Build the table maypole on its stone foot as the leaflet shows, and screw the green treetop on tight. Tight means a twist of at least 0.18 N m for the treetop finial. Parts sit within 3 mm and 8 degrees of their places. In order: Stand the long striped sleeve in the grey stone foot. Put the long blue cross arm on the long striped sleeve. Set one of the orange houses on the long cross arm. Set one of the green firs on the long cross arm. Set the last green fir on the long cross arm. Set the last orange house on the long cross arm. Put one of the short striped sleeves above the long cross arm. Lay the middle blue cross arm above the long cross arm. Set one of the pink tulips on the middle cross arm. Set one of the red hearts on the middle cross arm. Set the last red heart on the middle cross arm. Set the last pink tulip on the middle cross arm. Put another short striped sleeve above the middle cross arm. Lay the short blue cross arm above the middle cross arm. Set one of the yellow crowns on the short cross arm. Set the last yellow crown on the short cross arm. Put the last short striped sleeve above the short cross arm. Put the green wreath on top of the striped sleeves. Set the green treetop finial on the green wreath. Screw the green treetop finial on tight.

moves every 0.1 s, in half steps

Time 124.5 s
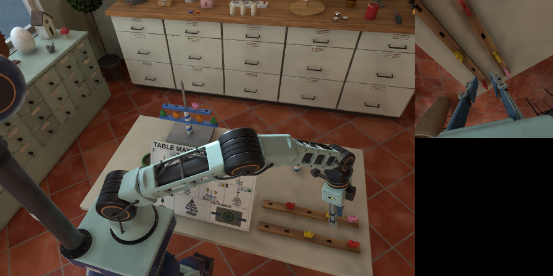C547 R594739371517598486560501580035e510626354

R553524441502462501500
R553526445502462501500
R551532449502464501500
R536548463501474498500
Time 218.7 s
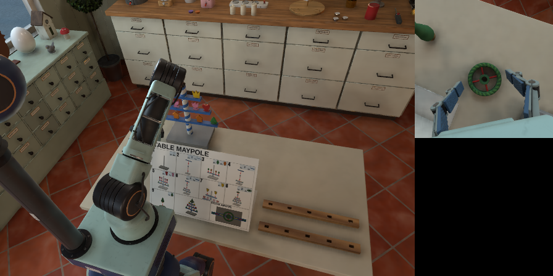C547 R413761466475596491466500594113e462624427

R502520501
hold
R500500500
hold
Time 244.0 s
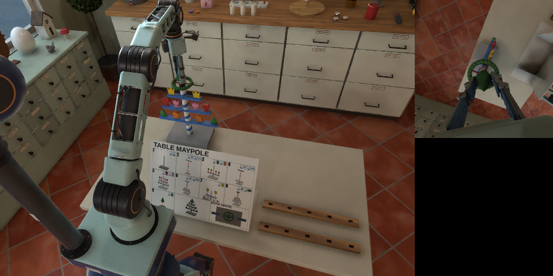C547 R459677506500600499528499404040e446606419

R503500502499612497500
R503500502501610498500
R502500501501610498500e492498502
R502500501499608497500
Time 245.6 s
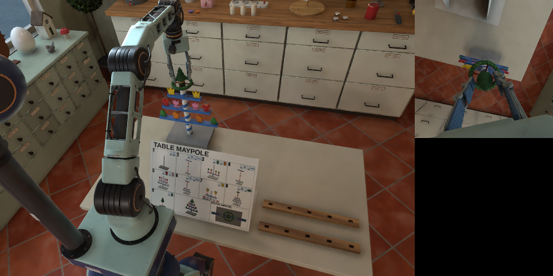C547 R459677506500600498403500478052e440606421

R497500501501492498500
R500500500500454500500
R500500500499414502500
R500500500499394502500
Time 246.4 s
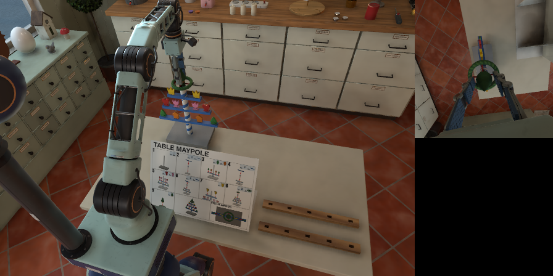C547 R459677506500600498492498400052e444606420

R500500500500392500500
R500500500500392500500
R500500500499390502500
R500500500499392502500
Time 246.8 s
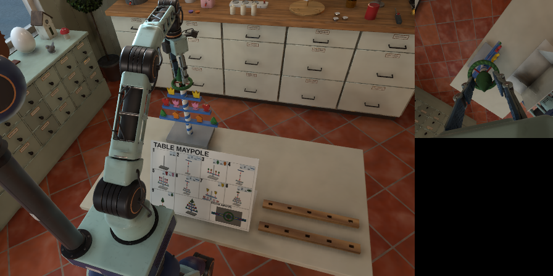C547 R459677506500600498568499426052e447606419

R500500500500394500500e521504496
R500500500500392500500
R502500501500392500500
R500500500500392500500
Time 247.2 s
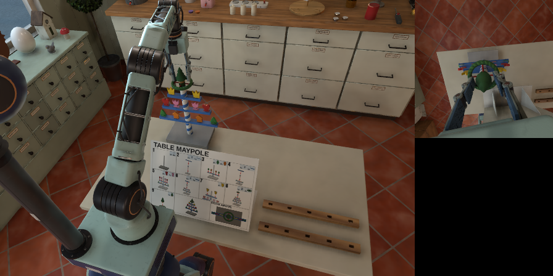C547 R459677506500600499600500498052e451607419

R498500499498390499500
R500500500498390499500
R500500500499390502500
R501500498499390502500
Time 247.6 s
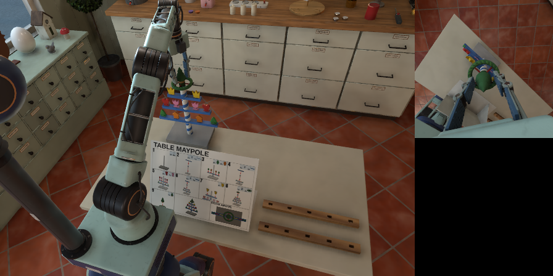C547 R459677506500600499575500566052e454608418

R500500500500392500500
R500500500500390500500
R500500500500390500500
R500500500500392500500e522510501
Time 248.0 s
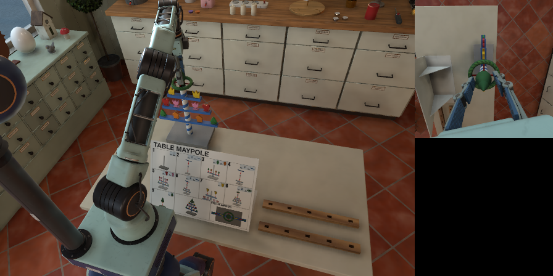C547 R459677506501600499493501600052e457609418

R499500502498392499500
R502500501498392499500
R500502500499390502500
R501500498499392502500
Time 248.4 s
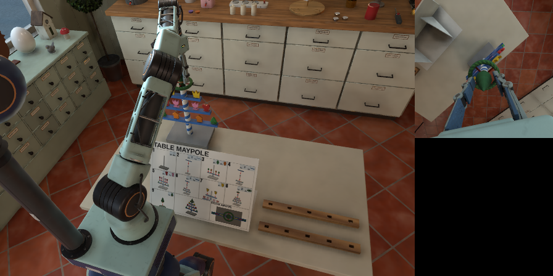C547 R459677506500600499422501562052e461612419

R500500500500400500500
R498500499500438500500
hold
hold
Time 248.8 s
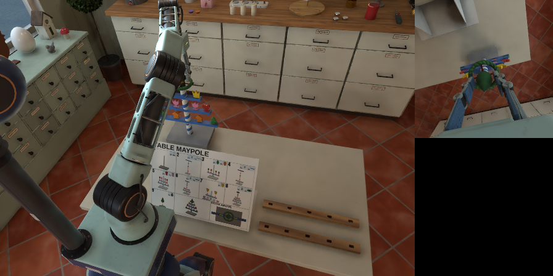C547 R459677506500600499404501529052e463613418

R499500502500500500460
R499500502500500500460
R500500500500502500460
R500500500500502500460
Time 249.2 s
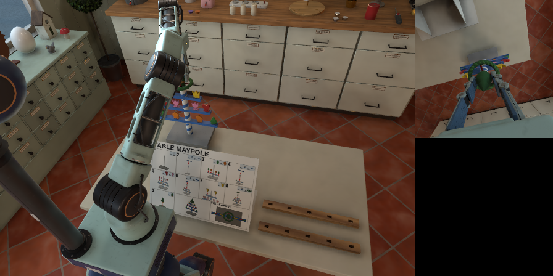C547 R459677506500600499404501529040e463613419

R500500500500500500490
R500500500500500500490
R500500500500508500490
R500500500500546500500
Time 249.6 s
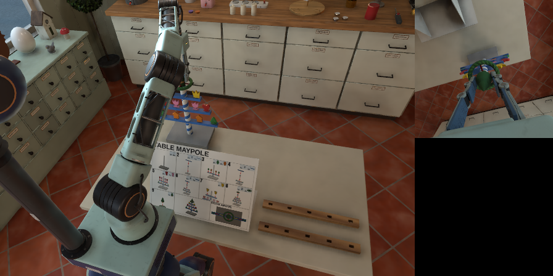C547 R459677506500600499405501531040e463613419

R500500500500586500500
R500500500500606500500
R500500500501610498500
R500500500501608498500e492492498
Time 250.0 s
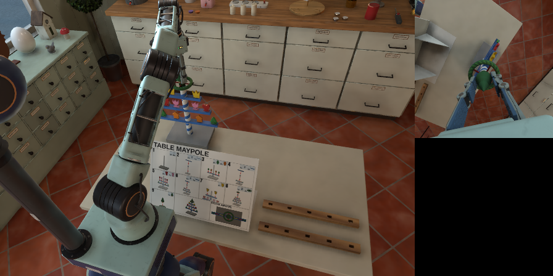C547 R459677506500600499459501591040e459611418

R500500500501608498500
R500500500500608500500
R500500500500608500500
R499500502501606498500
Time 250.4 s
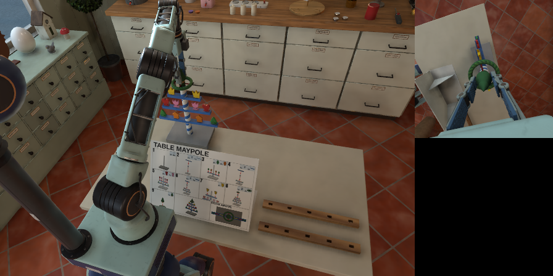C547 R459677506500600499539501592040e457609418

R499500502501608498500
R501500503501608498500
R501500503501610498500
R501500503501610498500
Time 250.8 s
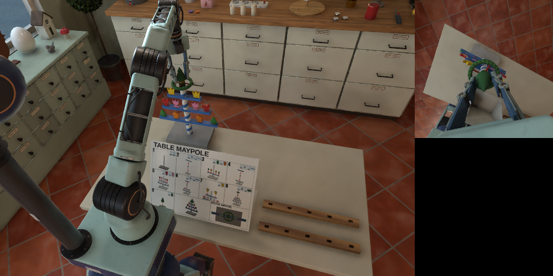C547 R459677505500600498590501544040e453608419

R501500503501608498500
R501500503502608497500
R501500503502608497500
R501500503502610497500
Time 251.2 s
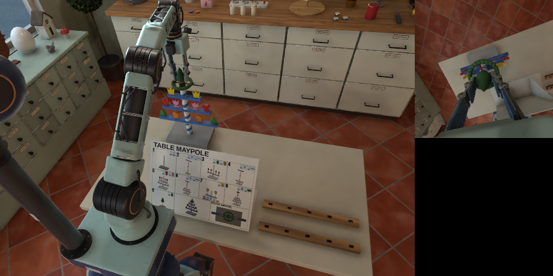C547 R459677505499600498589500455040e450607419

R501500503501610498500
R502500501499610497500e489498503
R503500502499608497500
R503500502499608497500
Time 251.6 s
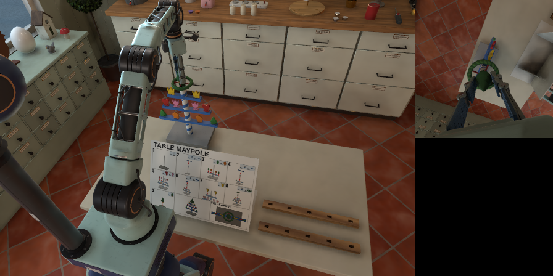C547 R459677505499600499537499407040e447606419

R502500501499608497500
R502500501499608497500
R502500501499610497500
R502500501499610497500
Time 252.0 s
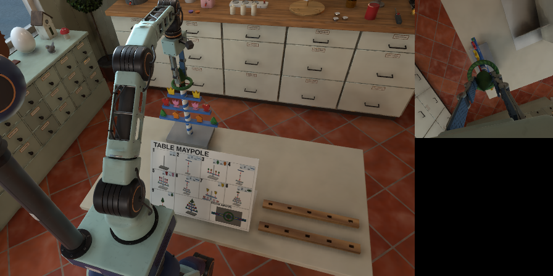C547 R459677506500600499457499410040e443606420

R502500501501610498500
R503500499501608498500
R503500499501600498500
R503500499501562498500
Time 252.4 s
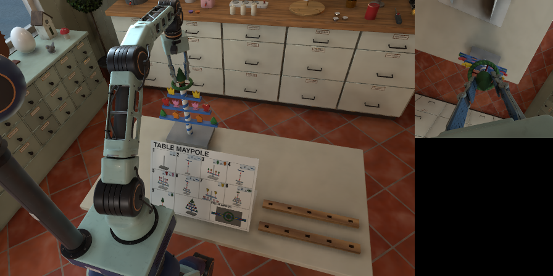C547 R459677506500600499404499474040e439606421

R502500501501522498500
hold
hold
R503500499501500498512
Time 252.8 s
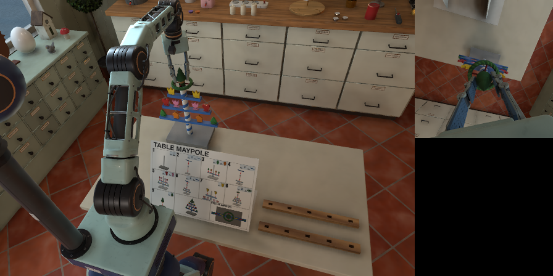C547 R459677506500600499403499478040e439606421

hold
hold
R497500501
R497500501500492500500
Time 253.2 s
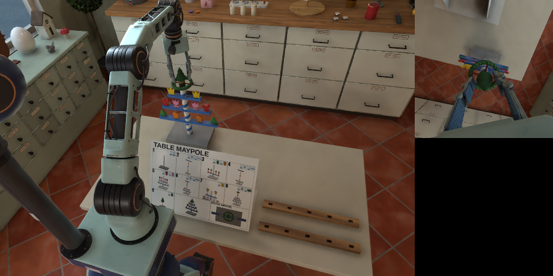C547 R459677506500600499402500478052e439606420

R498500499500454500500
R500500500498414499500
R500500500498394499500
R500502500499392502500
